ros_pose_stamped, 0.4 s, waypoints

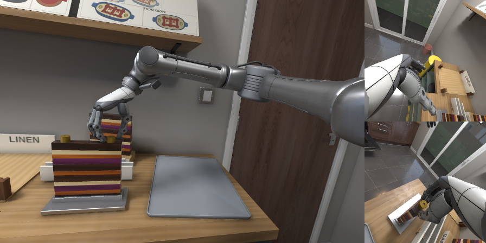R 674 -127 217, 0 -1 -100, 22 97 -1, 31, tips 15 27 134, 25 74 136, 6 74 135, -12 75 131. L 574 228 371, 64 -49 -59, -36 -87 33, 104, tips 9 10 133, 25 -112 135, 7 -113 135, -11 -113 131. Base. Camera 195 89 386, 66 -72 -21, -72 -69 9
right_pose: {position: {x: 0.6741, y: -0.1271, z: 0.2171}, orientation: {x: 0.113, y: 0.994, z: -0.004, w: 0.002}}
right_gripper: {position: 0.0314}
right_thumb: {thumb_x: 0.0147, thumb_y: 0.0268, thumb_z: 0.1337}
right_index: {index_x: 0.0253, index_y: 0.0743, index_z: 0.1356}
right_middle: {middle_x: 0.0064, middle_y: 0.0745, middle_z: 0.1354}
right_ring: {ring_x: -0.0115, ring_y: 0.0746, ring_z: 0.1315}
left_pose: {position: {x: 0.5743, y: 0.2283, z: 0.3709}, orientation: {x: 0.885, y: -0.100, z: 0.390, w: 0.232}}
left_gripper: {position: 0.1037}
left_thumb: {thumb_x: 0.0088, thumb_y: 0.0099, thumb_z: 0.1331}
left_index: {index_x: 0.0249, index_y: -0.1125, index_z: 0.1348}
left_middle: {middle_x: 0.0065, middle_y: -0.1125, middle_z: 0.1353}
left_ring: {ring_x: -0.0114, ring_y: -0.1133, ring_z: 0.1313}
base: {forward: 0.0000, left: 0.0000, turn_left: 0.000}

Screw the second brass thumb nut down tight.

right_pose: {position: {x: 0.6746, y: -0.1255, z: 0.2175}, orientation: {x: -0.277, y: 0.961, z: 0.002, w: -0.001}}
right_gripper: {position: 0.0208}
right_thumb: {thumb_x: 0.0157, thumb_y: 0.0323, thumb_z: 0.1346}
right_index: {index_x: 0.0253, index_y: 0.0669, index_z: 0.1357}
right_middle: {middle_x: 0.0064, middle_y: 0.0683, middle_z: 0.1354}
right_ring: {ring_x: -0.0115, ring_y: 0.0684, ring_z: 0.1315}
left_pose: {position: {x: 0.5750, y: 0.2291, z: 0.3703}, orientation: {x: 0.885, y: -0.101, z: 0.390, w: 0.233}}
